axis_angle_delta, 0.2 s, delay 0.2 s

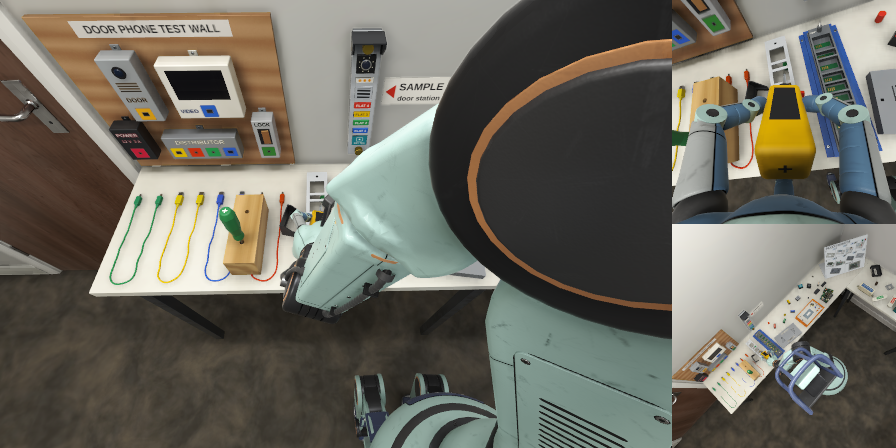R 366 241 137, 77 3 -64, -43 -72 -55, 40, tips 0 -29 145, 26 15 145, -22 13 146. Base. Camera 42 209 682, 52 -1 -85, -1 -100 0

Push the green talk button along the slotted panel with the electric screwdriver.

position: 0.8 -0.2 -1.4; rotation: 0.63 -0.77 0.08 0.6; gripper: 2.5; thumb: 0.1 3.0 -1.5; index: -3.4 -2.8 -2.8; middle: 2.3 -1.3 -1.2
